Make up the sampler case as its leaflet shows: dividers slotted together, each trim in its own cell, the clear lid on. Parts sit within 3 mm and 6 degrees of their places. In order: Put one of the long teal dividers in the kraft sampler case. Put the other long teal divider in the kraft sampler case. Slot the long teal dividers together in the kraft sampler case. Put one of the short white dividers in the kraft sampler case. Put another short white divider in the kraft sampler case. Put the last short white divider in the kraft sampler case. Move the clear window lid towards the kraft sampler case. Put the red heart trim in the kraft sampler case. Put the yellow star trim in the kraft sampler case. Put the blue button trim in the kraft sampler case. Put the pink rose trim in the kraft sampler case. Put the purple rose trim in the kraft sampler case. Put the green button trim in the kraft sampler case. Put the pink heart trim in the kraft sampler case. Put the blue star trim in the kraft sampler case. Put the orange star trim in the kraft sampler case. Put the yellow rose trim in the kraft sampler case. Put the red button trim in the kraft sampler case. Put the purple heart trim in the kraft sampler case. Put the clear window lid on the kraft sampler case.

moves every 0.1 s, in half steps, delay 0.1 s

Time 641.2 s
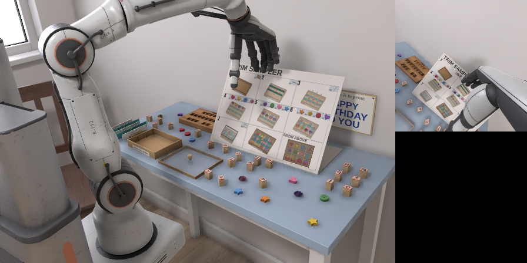C526 R532588518500600500556500583136t521485675i530648677m506649678r482650673l460647646e429543439

hold
Ri499500500m500498500
Ri497500500m500473498r500485502l500497502
Ri494500500m501437479r501441491l502469509
Ri493500499m502424446r502417458l509424494
Rm503447440r503432425l510415454
Rm502479459r502471436l506448436
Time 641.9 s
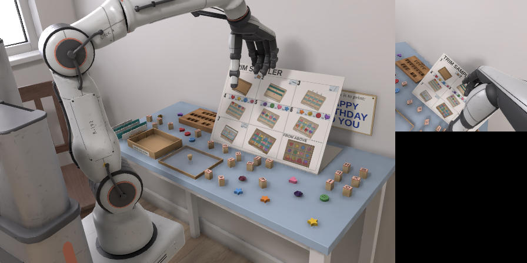C526 R532588518500600500556500583103t521484675i523645677m507572638r484571644l467585649e429543439

Rm501496485r501495468l501487452
R500500500m500499491l500502483
Ri500501500m500500493r501500497l501502492
Rt500506501i500496500
Rt500511501i500490500
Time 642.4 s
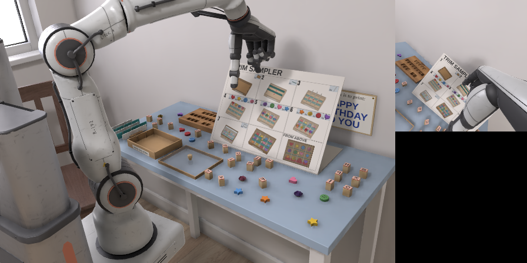C526 R532588518500600500556500583097t521485675i522643678m509562606r486557594l470555587e429543439

Rt500514501i500488500
Rt500513500i500489500
Rt500512500i500488500
Rt500512500i500488500
Rt500512500i500489500
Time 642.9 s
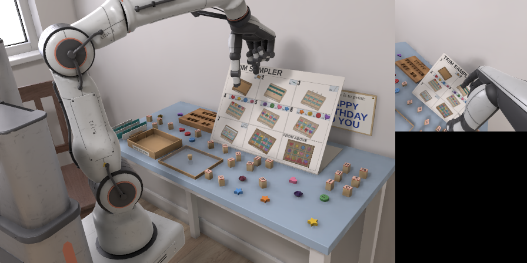C526 R532588518500600500556500583066t522505677i522623678m509562605r486557594l470555585e429543439

Rt500511500i500489500
Rt500510500i500488500
Rt500510500i500488500
R498492499t500510500i500488500e500494500
R498478499t500510500i500488500e500480500
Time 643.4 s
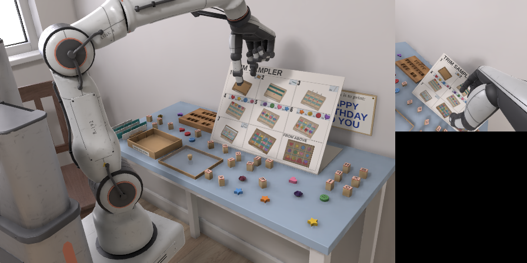C526 R531588518500600500556500583039t522523677i522605678m509562605r486557594l470555585e429542439

R500462500t500510500i500487500e500466500
R501450498t500510500i500487500e502458501
R501450498t500511500i500492500e502458501
R500454500t500511500i500494500e500458500
R500458500t500511500e500458500
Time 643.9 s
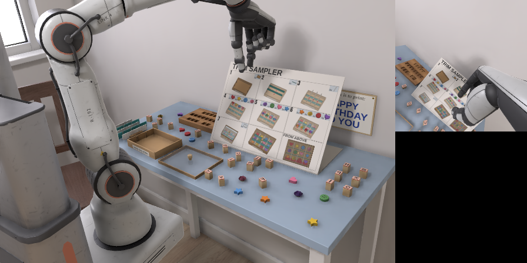C526 R532576518500600500556500583014t522539677i522587679m509562605r486557594l470555585e429532439

R498458499t500502499i501494498e500458500
R500458497t501511496i502486495m500500497r499501497l500500497e500460500
R501464498t500503500i500501500m500500501r499500500l500500499e498460499
R500480500t500506499i500497499m500500499r500500499e498466499
Rt501514496i502488496m500500497r500501497l501501498
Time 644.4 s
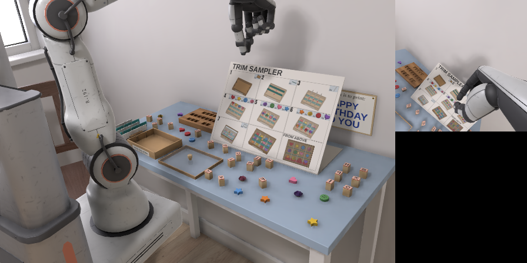C526 R532566518500600500556500583000t522550675i523579677m509562605r486557592l470555583e429521439

Rt502524491i504476490r500500496l501501496
Rt501516494i502486494m500500495r500500496
Rt499492503i498512504m500500503r500500503l500500503
Rt499491503i498513504m500500503r500500503l500500502
Rr500500503l500500503 B497499495
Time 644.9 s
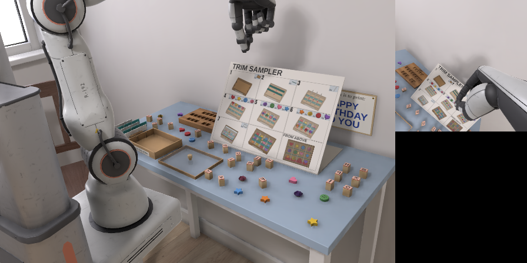C526 R531566518500600500556500583000t522554675i523577676m509562602r486557591l470556582e429521439

Rm500500502r500500502l500499502 B489496480
Rr500500502 B479493463
B473491454
B473492455
Rl501500500 B480494466
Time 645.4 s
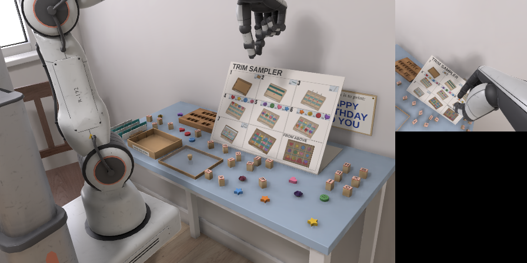C526 R538566496500600500565500576004t521548676i522585678m509562605r486557593l469555585e426521428

Rt500501500 B491497484
hold
hold
hold
hold
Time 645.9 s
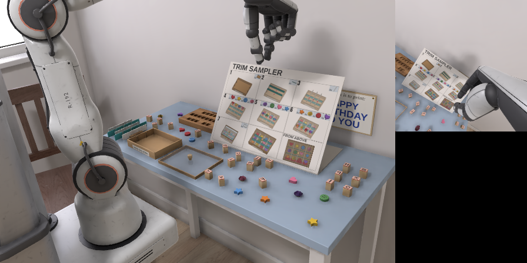C526 R540566488500600500568500573003t521549676i522585678m509562605r486557594l470555585e426521426

hold
hold
R487504511499504502500t500502500i500498500
R473512526496510503500t500502499i500497499
R458520541493516505500t501513496i502487495m500500497r500500497l500500498
R447526554492520507500t500502500i500498500m500500501r500500501l501500500
